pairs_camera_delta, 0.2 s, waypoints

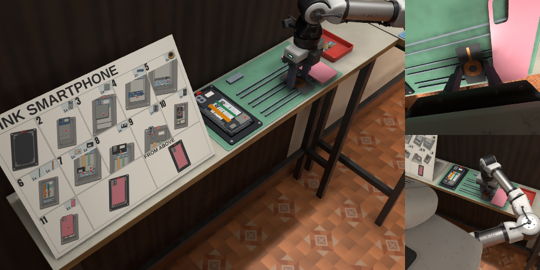R 267 -157 1187, -1 68 74, 76 -48 45, 49. Base. Camera 783, 1 -68 -74

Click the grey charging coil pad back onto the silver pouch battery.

position x=+0 y=-3 z=-4 grip=-5 | base forward=+0 left=+0 turn_left=+0.0
